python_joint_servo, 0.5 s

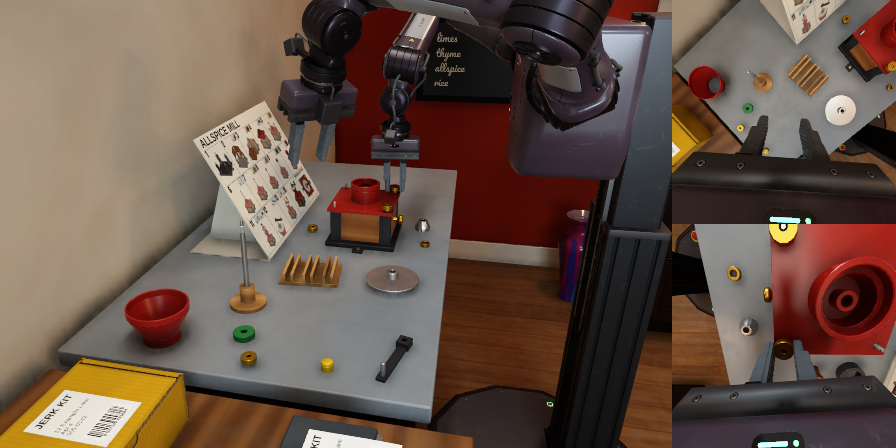R joints 118 32 -124 124 -63 11 -97, 376 -123 108, -2 0 -100, 100 6 -2, 23. L joints 152 63 -133 111 -76 27 -93, 477 294 303, 24 -19 -95, -73 -68 -5, 40. Torso joints 703. Base. Camera 252 1128 553, 19 -90 -40, -98 -21 -1
right.servo_j([2.057, 0.565, -2.156, 2.158, -1.098, 0.189, -1.690])
right.gripper.move(0.023)
left.servo_j([2.653, 1.105, -2.321, 1.932, -1.328, 0.467, -1.615])
left.gripper.move(0.040)
torso.move(0.703)
base.move(0.000, 0.000, 0.000)

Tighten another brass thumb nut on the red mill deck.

right.servo_j([1.964, 0.599, -2.054, 2.131, -1.188, 0.161, -0.533])
right.gripper.move(0.000)
left.servo_j([2.648, 1.101, -2.322, 1.926, -1.325, 0.468, -1.617])
base.move(0.000, 0.000, 0.001)
